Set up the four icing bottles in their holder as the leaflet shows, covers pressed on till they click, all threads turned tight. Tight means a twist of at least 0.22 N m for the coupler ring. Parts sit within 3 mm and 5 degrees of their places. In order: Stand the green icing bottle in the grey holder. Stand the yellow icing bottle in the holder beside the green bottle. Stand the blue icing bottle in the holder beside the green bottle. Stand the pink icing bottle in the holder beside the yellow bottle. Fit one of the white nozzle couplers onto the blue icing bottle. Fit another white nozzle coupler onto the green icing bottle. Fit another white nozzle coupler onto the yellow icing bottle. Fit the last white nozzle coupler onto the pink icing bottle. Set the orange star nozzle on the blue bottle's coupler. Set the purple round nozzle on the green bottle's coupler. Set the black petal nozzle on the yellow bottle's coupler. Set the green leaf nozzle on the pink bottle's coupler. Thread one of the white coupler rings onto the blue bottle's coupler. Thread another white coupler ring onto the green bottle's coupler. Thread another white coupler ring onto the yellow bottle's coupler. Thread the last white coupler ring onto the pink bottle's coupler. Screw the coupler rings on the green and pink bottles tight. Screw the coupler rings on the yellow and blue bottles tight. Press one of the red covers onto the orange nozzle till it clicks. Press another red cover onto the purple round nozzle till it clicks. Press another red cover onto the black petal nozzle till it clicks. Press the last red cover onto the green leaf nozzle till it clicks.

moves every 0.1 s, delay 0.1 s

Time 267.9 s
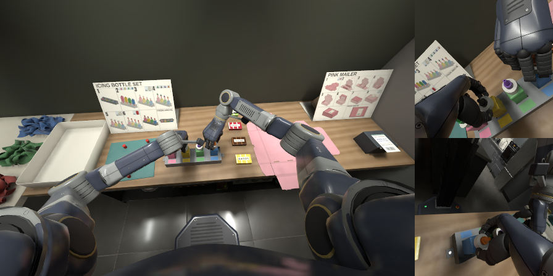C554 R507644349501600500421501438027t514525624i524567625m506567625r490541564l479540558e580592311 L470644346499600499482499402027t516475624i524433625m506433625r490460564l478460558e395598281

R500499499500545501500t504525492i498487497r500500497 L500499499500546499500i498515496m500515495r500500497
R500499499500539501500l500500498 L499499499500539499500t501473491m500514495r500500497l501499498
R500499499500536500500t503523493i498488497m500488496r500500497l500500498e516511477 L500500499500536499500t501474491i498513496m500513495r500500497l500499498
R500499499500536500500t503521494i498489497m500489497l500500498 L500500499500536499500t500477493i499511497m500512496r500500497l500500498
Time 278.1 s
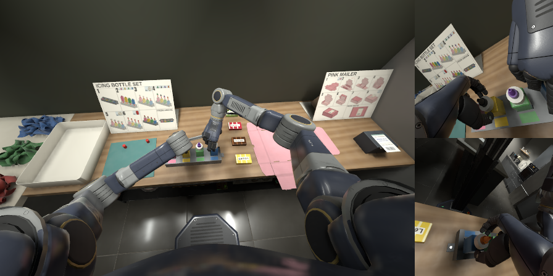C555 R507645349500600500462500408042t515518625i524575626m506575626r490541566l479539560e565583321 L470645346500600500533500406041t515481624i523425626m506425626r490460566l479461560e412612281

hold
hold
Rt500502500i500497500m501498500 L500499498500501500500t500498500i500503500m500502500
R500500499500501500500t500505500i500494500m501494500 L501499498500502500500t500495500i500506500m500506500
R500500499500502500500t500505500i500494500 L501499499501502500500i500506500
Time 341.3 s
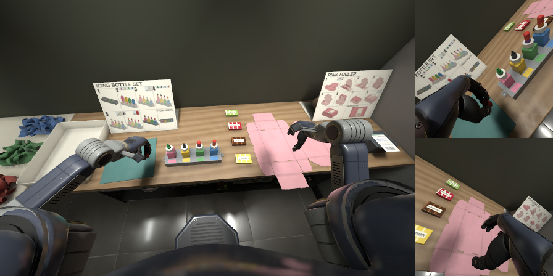C554 R591620339500600500519500598068t515505624i524588625m507588625r490541566l478539559e596614251 L431635332500600500478500402010t516467624i523441625m506442626r490459558l478460552e377587244

L544489516e511508552
L544491516e516507552
L545492516501501500500i500504499m500507497r499499499l500499499e520505551
L543495515e523504547
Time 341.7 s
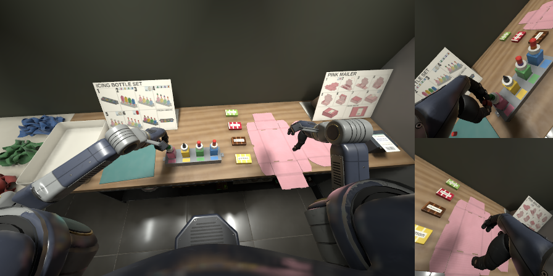C554 R591620339500600500519500598068t515505624i524588625m507588625r490541566l478539559e596614250 L453629340500600499477499403010t516467624i523441625m506442626r490459557l478459551e384590273

L539498513e524503540
L530502509
L519505506
L508505503
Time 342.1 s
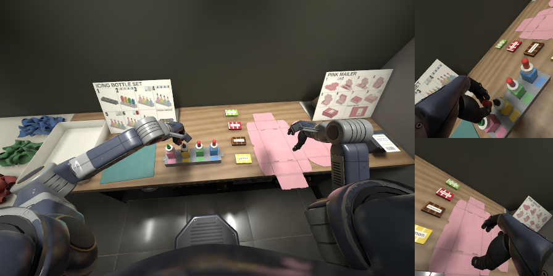C554 R591620339500600500519500598068t515505624i524588625m507588625r490541566l478539559e595614250 L469630346499600500476500403010t516467624i524441625m506442626r490458556l478458551e393592286

L502504500
hold
hold
hold
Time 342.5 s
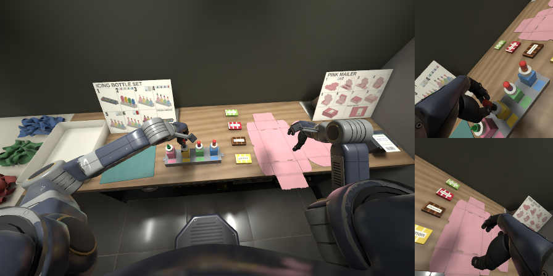C554 R591620339500600500519500598068t515505624i524588625m507588625r490541566l478539559e596614250 L470631346500600500476500403010t516467624i524441625m506442626r490458556l478458551e394593286

hold
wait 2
L498500498
hold
hold
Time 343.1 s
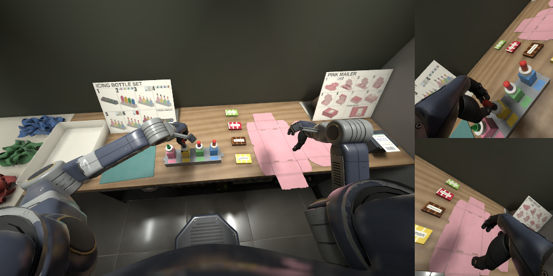C554 R591620339500600500519500598068t515505624i524588625m507588625r490541566l478539559e596614250 L470631346500600500476500403010t516467624i524441625m506442626r490458556l478458551e393593286

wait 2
L499500498
L498502498
L499504498
L499505499
L499505499
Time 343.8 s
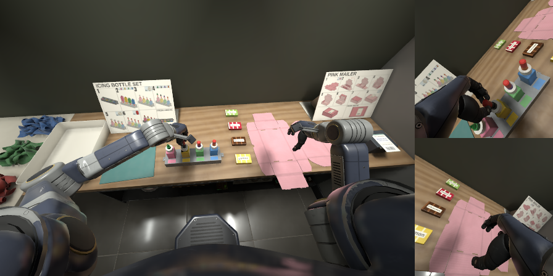C554 R591620339500600500519500598068t515505624i524588625m507588625r490541566l478539559e596614250 L470633346500600500476500403010t516467624i524441625m506442626r490458556l478458551e393594285

L500505499
L500505499
L500505499t499490497m499508496r500499500
L499504499
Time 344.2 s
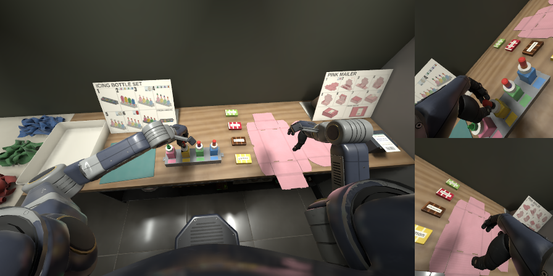C554 R591620339500600500519500598068t515505624i524588625m507588625r490541566l478539559e595614250 L470635346500600500476500403010t516467624i524441625m506442626r490458556l478458551e394595284

hold
hold
hold
L500500499t499488496i499505498m500508496l501500501
L500501499t500479493i498509497m500512494r500500501l501501501
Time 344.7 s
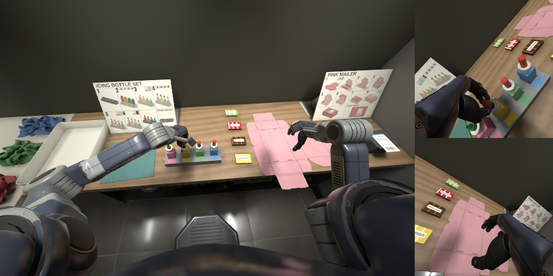C554 R591620339500600500519500598068t515505624i524588625m507588625r490541566l478539559e595614250 L469636346500600500476500403010t516467624i524442625m506443625r490457556l478458551e394595283

L500502499t501472489i498512496m499515492
L499504498m499515492
L499506498t502470487i497513495m499517491r500500499
L499507499t502469485i497513494m501518490l500499499
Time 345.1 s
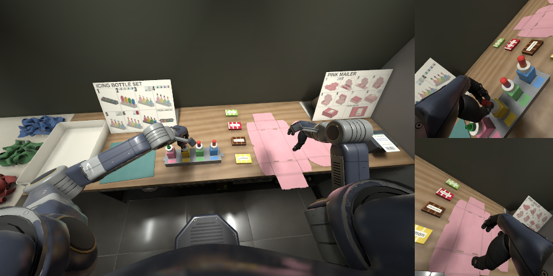C554 R591620339500600500519500598068t515505624i524588625m507588625r490541566l478539559e595614251 L469636346500600501476501403008t516465624i524443625m506443625r490457557l478459552e394596283

L499509499t502468485
L499511498
Le499500499
L498510499t504468485i496513495m501516493
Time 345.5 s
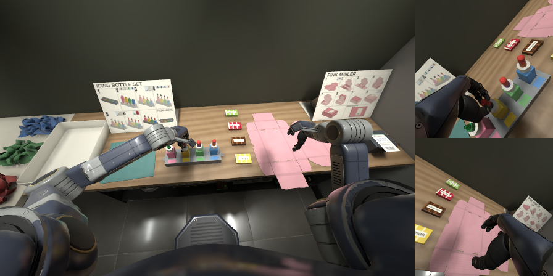C554 R591620339500600500519500598068t515505624i524588625m507588625r490541566l478539559e595614251 L470637347500600501476501403006t515465624i524444624m504443624r490457556l478458551e393596284

hold
L498509499498500500500
hold
hold
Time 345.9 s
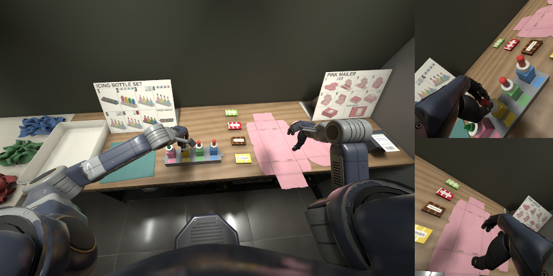C554 R591620339500600500519500598068t515505624i524588625m507588625r490541566l478539559e595614251 L470637347501600501476501403006t516464624i523442625m503444624r490457556l478458551e393595284

L498506499t502476490i498511496m502513494
L498502499t500491498i500504499m501504499
L498500500t500501500i500499500m500499500
L498498499t499502500i500498500m499498500
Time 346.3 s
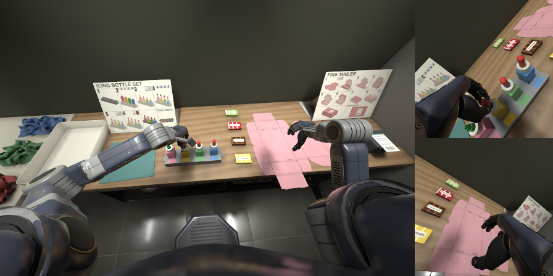C554 R591620339500600500519500598068t515505624i524588625m507588625r490541566l478539559e595614251 L470637346500600500476500403008t516466624i523442625m503443625r490457556l478458551e393595284

L498496498t500502499i499497500m499497500
L498492499t500503500i500496500m499496500
L496486499t499510500i500489500m501489500r500500503l500502503
L491483500t499508500i501491500m502491500r500501504
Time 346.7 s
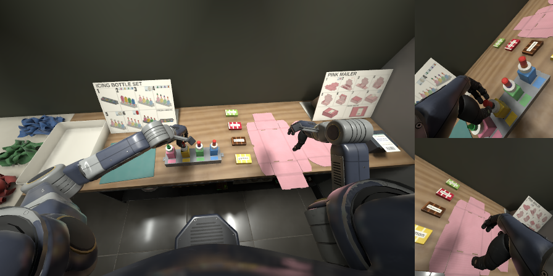C554 R591620339500600500519500598068t515505624i524588625m507588625r490541566l478539559e596614250 L469633346500600500476500403020t516471624i523436625m502437625r490457557l478458551e393593284

L474487504500499500500i501495500r500502507l501502506
L458494507500498500500m503498500l501501503e479490477
L450499507500498500500r500499503e478490472
L449502507500498500500r500500502l500500502e481492471
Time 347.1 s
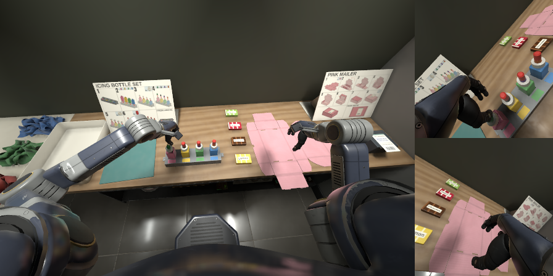C554 R591620339500600500519500598068t515505624i524588625m507588625r490541566l478539559e595614250 L453630349500600500478500402031t515476624i524430625m505431625r490459563l479461556e385589275

L450504507500498500500r500500502e485494472
L451505508500498500500e488494475
L452507508500498500500r500501501l500500502e491495478
L452508508500498500500r500501501e493496481
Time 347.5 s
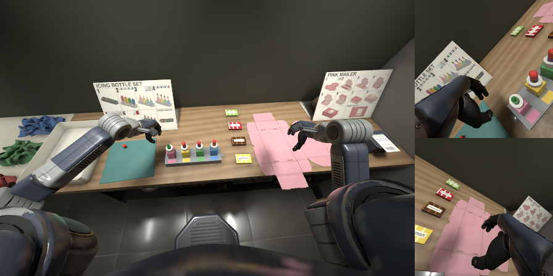C554 R591620339500600500519500598068t515505624i524588625m507588625r490541566l478539559e596614250 L431633353500600499481499402031t515476624i524430625m506431625r490459565l478461558e379587264

L451509508501498500500e494496484
L451510507501498500500
L453512507500498500500l501500500
L454514507500497500500
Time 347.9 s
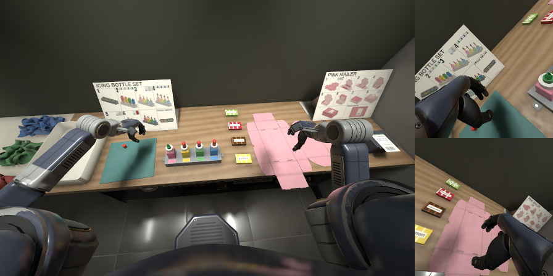C554 R591620339500600500519500598068t515505624i524588625m507588625r490541566l478539559e596614250 L410637357500600500484500401031t515476624i524430625m506431625r490460566l478461559e378586258

L454516507e500501498
L455518507500498501500e501501501
L457522507500498501500e503505504
L460526506501498500500e505508507
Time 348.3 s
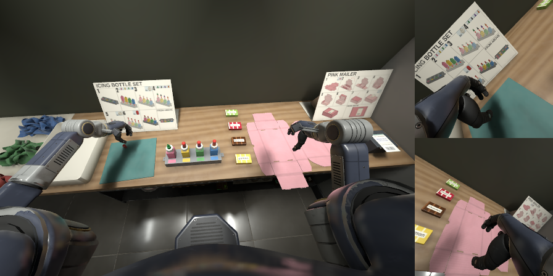C554 R591620339500600500519500598068t515505624i524588625m507588625r490541566l478539559e596614250 L390646361500600499487499401031t515476624i524430625m506431625r490460566l479461559e378587258

L466530505501498500500
L474531504500498501500
L485528502500498501500
L494521500
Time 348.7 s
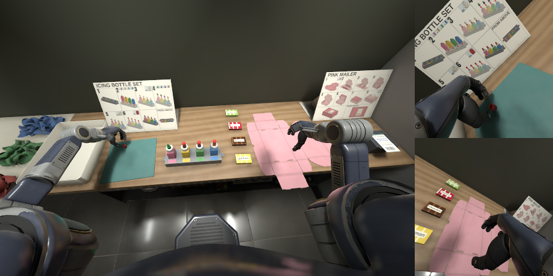C554 R591620339500600500519500598068t515505624i524588625m507588625r490541566l478539559e596614250 L378659363500600499490499400031t515476624i524430625m506431625r490460566l479461559e382592262

L498513499
L500506499
hold
L501500499
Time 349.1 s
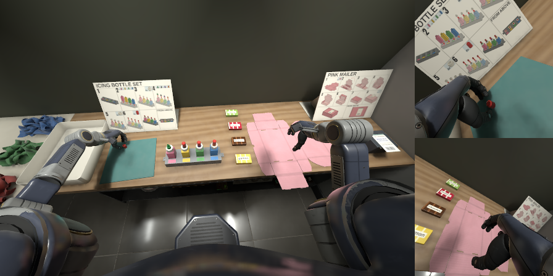C554 R591620339500600500519500598068t515505624i524588625m507588625r490541566l478539559e596614250 L377663363500600500491500400031t515476624i524430625m506431625r490460566l479461559e383594262

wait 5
L501499499
hold
hold
hold
L501507499t500496500i500505500m500504500
L501514500
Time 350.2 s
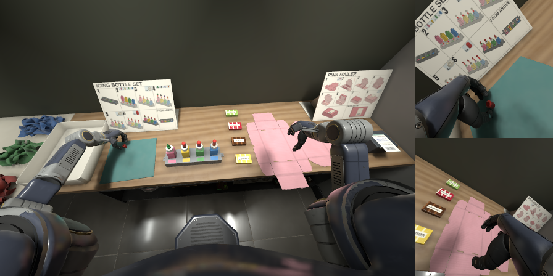C554 R591620339500600500519500598068t515505624i524588625m507588625r490541566l478539559e596614250 L377664363500600500491500400031t515476624i524431625m506431625r490460566l479461559e384595263

L501511500t500496500i500505500m500504500
Lt500497500i500505500m500504500
Lt500497500i500505500m500504500
Lt500497500i500505500m500504500
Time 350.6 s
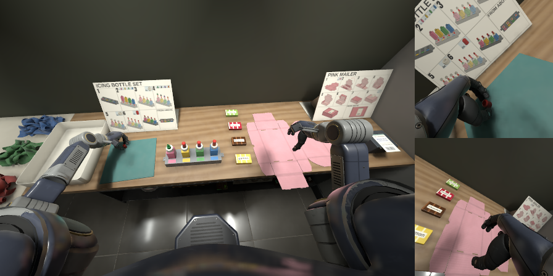C554 R591620339500600500519500598068t515505624i524588625m507588625r490541566l478539559e596614250 L378668363500600500491500400020t515472624i524438625m506436625r490460566l479461559e385596263

Lt500497500i500505500m500504500
Lt500497500i500505500m500504500
Lt500496500i500506500m500504500
Lt500501500i499501499m500502500
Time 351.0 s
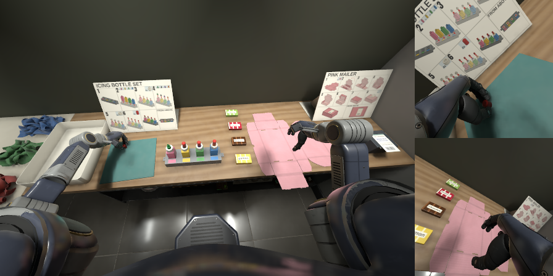C554 R591620339500600500519500598068t515505624i524588625m507588625r490541566l478539559e596614250 L378667363500600500491500400013t515469624i524442626m506440625r490460566l479461559e385596263

L501498499t500496499i499502499m500501499
L502489498500499500500t501491497i499504498m500502498r500499498l500500498e495493498
L505477498t501487496i499505498m500503498r500500497e491488495
L514466496t501489497m500504498r500500497l501500497e489486490
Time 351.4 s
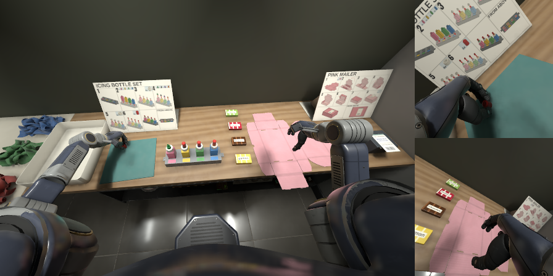C554 R591620339500600500519500598068t515505624i524588625m507588625r490541566l478539559e596614250 L378664363500600500491500400011t515468624i524444625m506441625r490460565l479461558e383594262

L526460493i498506498m500505498r500500497e488485488
L535462490r500500497l501500498e490487488
L540467489r500500497l500500498e494491491
L543472489500499499500i499506498r500500497l500500498e496493495
